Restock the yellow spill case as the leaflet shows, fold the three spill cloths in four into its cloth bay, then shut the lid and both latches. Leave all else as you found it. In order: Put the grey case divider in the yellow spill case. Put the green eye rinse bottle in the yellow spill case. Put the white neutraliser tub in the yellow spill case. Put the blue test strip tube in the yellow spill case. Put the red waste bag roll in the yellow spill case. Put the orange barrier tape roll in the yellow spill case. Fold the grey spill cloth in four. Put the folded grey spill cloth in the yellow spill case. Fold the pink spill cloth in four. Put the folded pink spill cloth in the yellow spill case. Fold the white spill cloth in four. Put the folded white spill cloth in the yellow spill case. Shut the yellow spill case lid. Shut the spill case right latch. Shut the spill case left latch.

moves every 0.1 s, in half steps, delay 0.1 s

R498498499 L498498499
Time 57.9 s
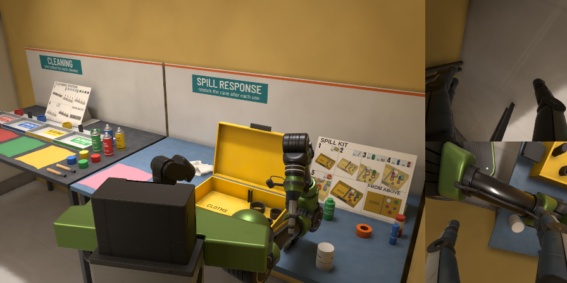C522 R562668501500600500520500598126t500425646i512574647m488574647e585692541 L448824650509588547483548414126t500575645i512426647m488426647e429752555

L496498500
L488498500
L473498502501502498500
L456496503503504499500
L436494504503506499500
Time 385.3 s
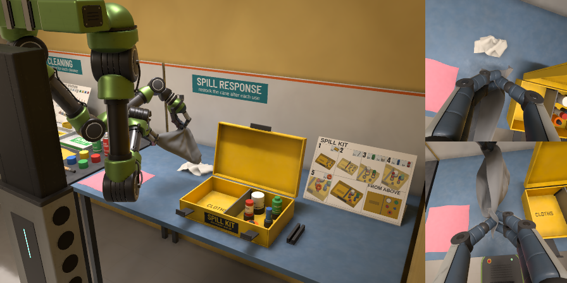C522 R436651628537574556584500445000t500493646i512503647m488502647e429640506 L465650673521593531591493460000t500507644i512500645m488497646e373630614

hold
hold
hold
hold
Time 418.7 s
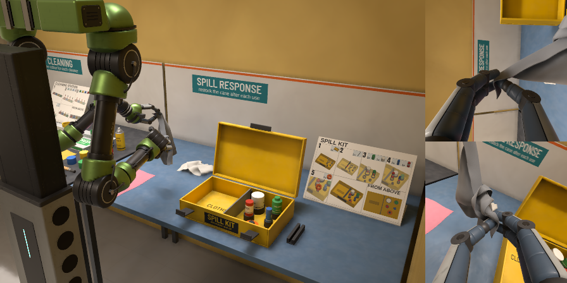C522 R452657623535536586592468476000t500493645i512502647m488501647e413634492 L440628658581519556485598489000t500506645i512498647m488498647e336642586

R496504507521508542500 L545472514504520493500
R498504506519508538500 L539476513503518495500
R498502503514506530500 L531480510503514495500
R498502503511504521500 L522486507
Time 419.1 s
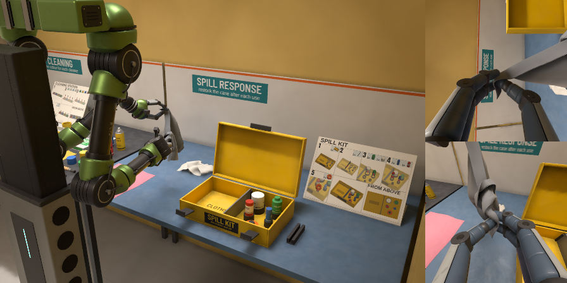C522 R451658624531535588595492470000t500493645i512502647m488501647e411634493 L447624660587515547487599493000t500506645i512498647m488498647e342642591

L510492504501506498500
L504494500
hold
hold
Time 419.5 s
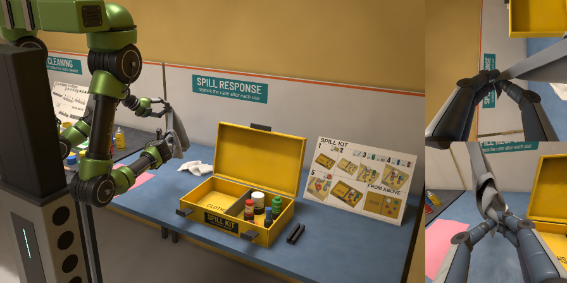C522 R451658625530534589595499468000t500493645i512502647m488501647e411634493 L449623661588514545488599494000t500506645i512498647m488498647e343642592

hold
hold
hold
hold
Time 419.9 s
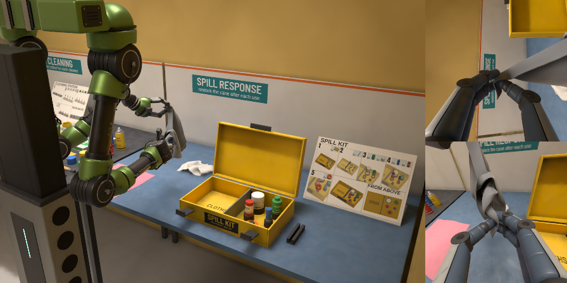C522 R451658625530534589595499468000t500493645i512502647m488501647e411634493 L449623661588514545487599494000t500506645i512498647m488498647e343642592

hold
hold
hold
hold
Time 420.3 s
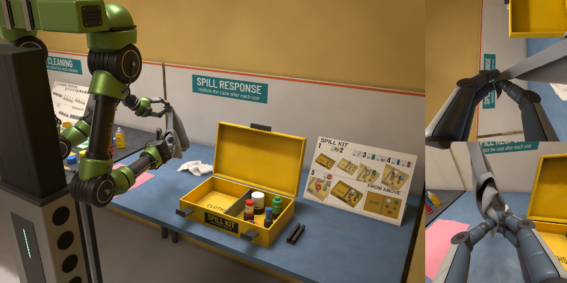C522 R451658625530534589595499468000t500493645i512502647m488501647e411634493 L449623661588514545487599494000t500506645i512498647m488498647e343642592

hold
hold
hold
hold
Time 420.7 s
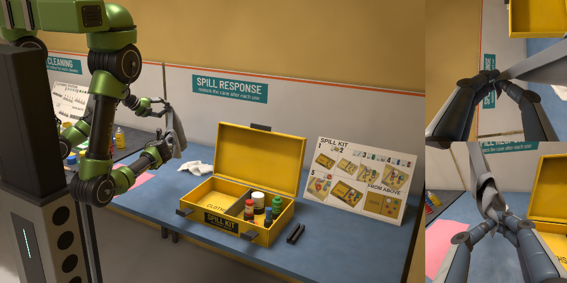C522 R451658625530534589595499468000t500493645i512502647m488501647e411634493 L449623661588514545487599494000t500506645i512498647m488498647e343642592

hold
hold
hold
hold
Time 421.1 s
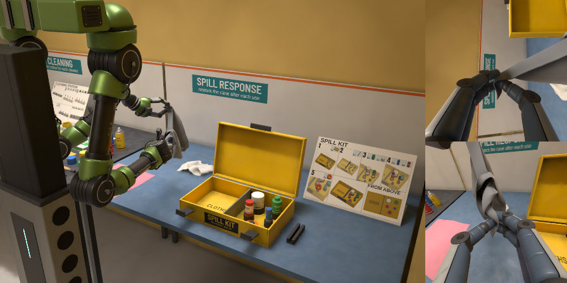C522 R451658625530534589595499468000t500493645i512502647m488501647e411634493 L449623661588514545487599494000t500506645i512498647m488498647e343642592

hold
hold
hold
hold
